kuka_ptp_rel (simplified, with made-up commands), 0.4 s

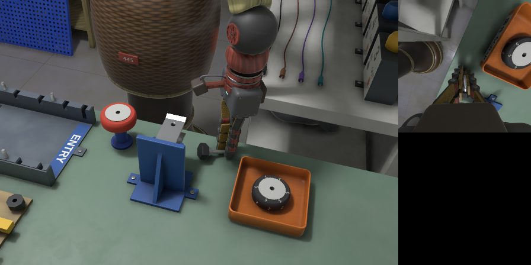R joints -43 31 24 99 -8 26 -73, 443 366 23, 4 -4 -100, 84 55 1, 6. Torso joints 259. Camera 1018 484 646, -67 -22 -71, -34 94 4

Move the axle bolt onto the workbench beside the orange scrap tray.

PTP_REL {A1 -2.97, A2 0.15, A3 0.18, A4 -0.01, A5 -0.80, A6 -0.20, A7 -2.11}
GRIP(4.3)
